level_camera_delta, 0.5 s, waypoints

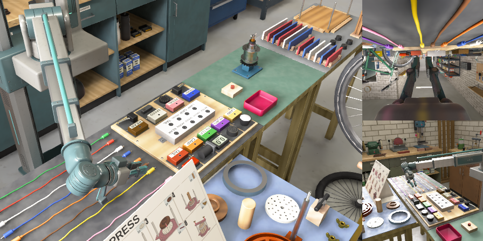R -88 903 864, 59 47 66, -74 0 67, 14. Camera 960, 3 63 77, 100 -5 0

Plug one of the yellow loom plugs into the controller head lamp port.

R518538519500499499499
